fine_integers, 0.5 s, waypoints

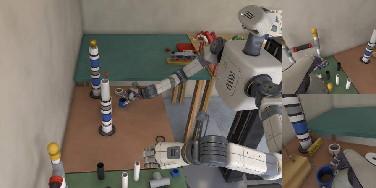R 611 -282 39, 67 -1 -74, 0 -100 1, 30, tips 15 16 124, 15 77 125, 6 44 68, -10 41 60, -21 40 55. L 576 415 368, -10 -52 -85, -98 20 -1, 96, tips 15 12 123, 21 -106 124, 4 -106 125, -13 -107 122, -28 -104 102. Camera 783 916 1015, -18 -78 -61, -98 19 5
61135,-28192,3940,29270,-31,11217,2963,1507,1570,12422,1492,7690,12516,627,4375,6832,-962,4054,6049,-2092,3950,5480,57605,41540,36815,16895,-20665,4998,9600,1509,1200,12309,2107,-10565,12424,401,-10619,12530,-1251,-10690,12154,-2811,-10438,10221

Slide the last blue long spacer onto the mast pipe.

61557,-27502,7717,29377,1107,11591,1502,1512,2383,12350,1521,6903,12435,628,4378,6392,-961,4152,5712,-2121,4077,5123,57600,41546,36817,16895,-20665,4998,9600,1509,1200,12309,2107,-10565,12423,401,-10619,12530,-1251,-10690,12154,-2811,-10438,10221
